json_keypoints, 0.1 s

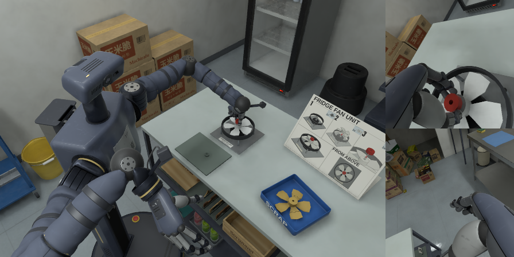R 470 -303 1320, 67 35 -66, 33 -93 -16, 96, tips 15 -12 123, 21 106 124, 4 106 125, -13 107 122, -28 104 102. L 480 521 904, 0 0 -100, 29 -96 0, 25, tips 16 -25 125, 24 -65 126, 6 -65 125, -10 -40 65, -22 -39 59. Base. Camera 551 -647 1961, -19 70 -69, 97 23 -4
{"right": {"points": [389.7, -344.9, 1399.1, 450.8, -249.2, 1329.3, 488.6, -357.2, 1310.6], "thumb": [14.9, -12.0, 123.1], "index": [21.1, 105.6, 124.2], "middle": [3.9, 106.3, 125.3], "ring": [-12.5, 106.7, 121.6], "little": [-28.2, 104.4, 102.2]}, "left": {"points": [480.6, 521.2, 1024.2, 486.7, 499.2, 904.3, 473.7, 542.6, 904.2], "thumb": [15.6, -24.8, 124.6], "index": [23.8, -64.9, 125.6], "middle": [6.1, -65.3, 125.1], "ring": [-10.0, -40.0, 65.2], "little": [-21.6, -39.2, 58.9]}, "base": [0.0, 0.0, 0.000]}

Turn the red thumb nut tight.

{"right": {"points": [389.6, -345.1, 1398.9, 450.7, -249.3, 1329.1, 488.5, -357.4, 1310.4]}, "left": {"points": [481.3, 521.9, 1024.1, 479.1, 507.1, 904.1, 482.5, 536.5, 904.1], "thumb": [15.6, -38.8, 121.6], "index": [22.8, -58.8, 123.8], "middle": [6.1, -61.6, 123.5], "ring": [-10.0, -39.8, 62.5], "little": [-20.6, -40.2, 55.9]}, "base": [0.1, 0.0, 0.000]}
